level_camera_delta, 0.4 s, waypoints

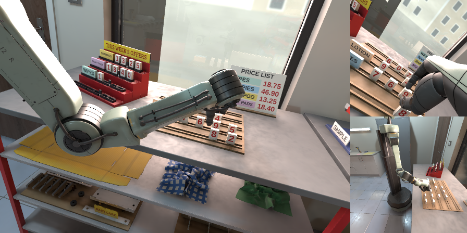R 172 325 654, 9 94 33, 26 -34 90, 11, tips 20 35 149, 21 78 150, 8 53 89, -13 49 79. Base. Camera 1269, 6 46 89, 99 -14 0

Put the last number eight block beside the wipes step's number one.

R523506486499499500499t500500500i499500500m500500500r500500500 B500500500
